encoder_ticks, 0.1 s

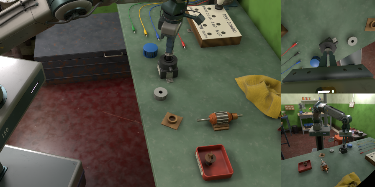R joints -11 55 42 66 -35 71 -121, 603 343 119, 0 0 -100, -12 -99 0, 8. Torso joints 480. Camera 684 -536 809, -14 67 -73, 98 22 2
1921,2671,2527,2803,1649,2857,666,8,480

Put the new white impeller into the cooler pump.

1920,2677,2524,2808,1646,2847,668,0,480
